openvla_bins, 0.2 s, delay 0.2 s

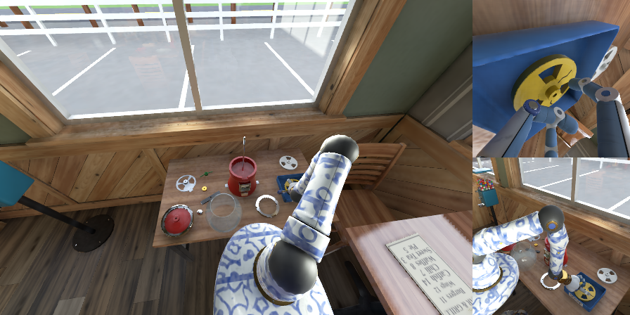R 365 187 971, 31 5 95, 35 -94 -6, 57, tips 0 28 103, 35 20 147, -35 20 147. Base. Head -7 49. Camera 883, 0 -66 -75

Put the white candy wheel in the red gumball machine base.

127 115 113 128 127 129 66 128 112 135 124 125 122 132 126 122 128 128 128 128 128
